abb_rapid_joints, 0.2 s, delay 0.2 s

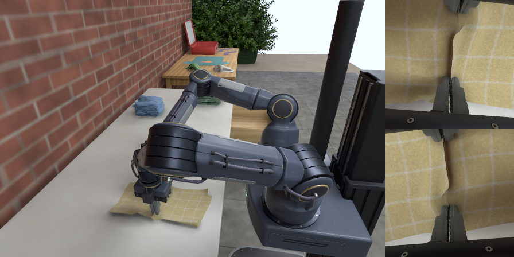R joints 7 75 48 89 -77 66 -12, 470 24 814, 1 5 -100, 100 -9 0, 2. L joints 20 59 36 98 -66 54 -41, 481 130 814, 0 -5 -100, -100 8 0, 2. Torso joints 530. Base. Camera 214 729 1457, 19 -87 -46, -98 -19 -3
T_ROB_R: MoveAbsJ [6.6,75.0,48.0,89.5,-76.6,65.9,-11.6], vmax, fine, tool0;
T_ROB_R: g_MoveTo 2.0;
T_ROB_L: MoveAbsJ [19.8,58.7,36.0,98.2,-65.8,53.6,-40.8], vmax, fine, tool0;
T_ROB_L: g_MoveTo 2.1;
Set_torso [529.8];
Set_base [0.0,0.0,0.0];

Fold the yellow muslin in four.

T_ROB_R: MoveAbsJ [6.7,74.9,47.9,89.5,-76.6,65.9,-11.6], vmax, fine, tool0;
T_ROB_R: g_MoveTo 5.0;
T_ROB_L: MoveAbsJ [19.9,58.3,36.0,98.4,-65.5,53.7,-41.0], vmax, fine, tool0;
T_ROB_L: g_MoveTo 4.6;
Set_base [0.2,0.2,0.0];
